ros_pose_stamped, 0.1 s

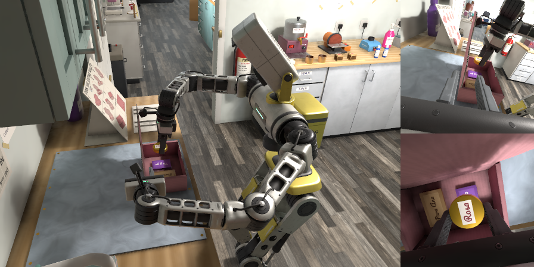R 484 -58 102, 18 0 -98, 1 -100 0, 57. L 554 189 183, 1 -98 -21, -100 -1 0, 30. Base. Camera 537 994 842, -16 -82 -55, -98 19 1
right_pose: {position: {x: 0.4841, y: -0.0584, z: 0.1019}, orientation: {x: 0.996, y: 0.004, z: 0.091, w: 0.000}}
right_gripper: {position: 0.0567}
left_pose: {position: {x: 0.5542, y: 0.1888, z: 0.1834}, orientation: {x: 0.552, y: -0.547, z: 0.446, w: 0.444}}
left_gripper: {position: 0.0296}
base: {forward: 0.0000, left: 0.0000, turn_left: 0.000}

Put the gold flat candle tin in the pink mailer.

right_pose: {position: {x: 0.4841, y: -0.0584, z: 0.0859}, orientation: {x: 0.996, y: 0.002, z: 0.091, w: 0.000}}
right_gripper: {position: 0.0518}
left_pose: {position: {x: 0.5542, y: 0.1889, z: 0.1833}, orientation: {x: 0.552, y: -0.547, z: 0.446, w: 0.444}}
